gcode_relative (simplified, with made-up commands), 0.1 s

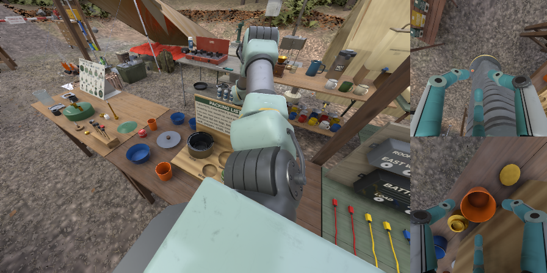R 240 -694 115, 0 0 -100, -18 98 0, 96, tips 0 -56 147, 48 28 147, -49 28 147. L 353 329 384, 0 0 -100, 86 -50 0, 40, tips 0 28 147, 24 -14 147, -24 -14 147. Base. Head -59 45. Camera 66 -70 673, 36 -61 -71, -86 -51 0

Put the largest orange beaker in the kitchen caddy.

T1 G91 G1 X0.1 Y0.0 Z-9.1 A0.0 B0.0 C0.0 S96.8
T2 G91 G1 X0.0 Y0.0 Z0.0 A0.0 B0.0 C0.0 S40.4
